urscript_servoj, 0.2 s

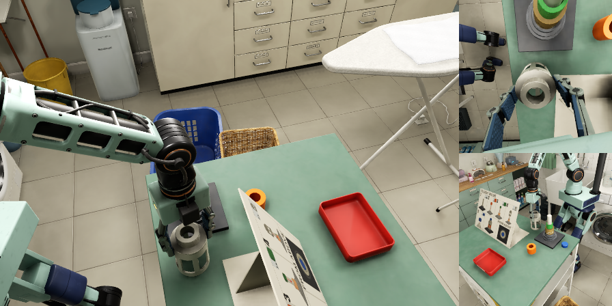R joints 19 26 36 108 -19 52 -93, 478 77 968, -1 0 -100, 87 49 0, 76. Torso joints 354. Camera 588 -320 1652, -3 69 -73, 100 2 -2
servoj([0.3391, 0.4556, 0.6290, 1.8911, -0.3318, 0.9064, -1.6303])
rq_move(115)
set_torso([0.354])

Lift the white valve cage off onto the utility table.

servoj([0.3330, 0.4719, 0.6176, 1.9144, -0.3461, 0.8611, -1.6132])
rq_move(140)
